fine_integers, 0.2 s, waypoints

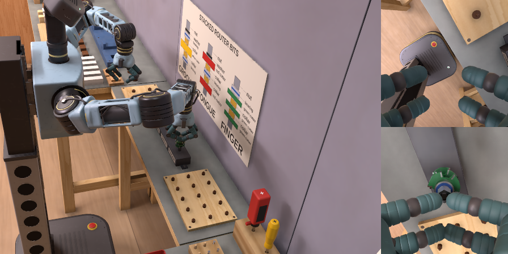R 459 -145 100, 0 0 -100, 97 -26 0, 3, tips 19 -10 109, 19 10 109, -19 6 107, -19 -6 107. L 310 201 175, -2 2 -100, 86 -51 -3, 31, tips 19 23 109, 19 -24 109, -19 -23 109, -19 23 109. Base. Camera 6 -1347 1044, 31 76 -57, 94 -32 9
45886,-14493,9981,24893,19137,49,295,1859,-957,10926,1857,958,10929,-1857,591,10717,-1857,-559,10747,30981,20133,17510,-27067,-15399,195,3101,1857,2345,10891,1857,-2376,10908,-1857,-2323,10866,-1857,2276,10864,0,0,0

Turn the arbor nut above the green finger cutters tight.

44966,-13849,9933,29443,10891,32,0,1859,-443,10540,1857,62,10326,-1857,81,10336,-1857,-40,10363,31008,20156,17486,-27057,-15392,190,3094,1857,2389,10888,1857,-2373,10871,-1857,-2346,10877,-1857,2274,10877,7,3,0
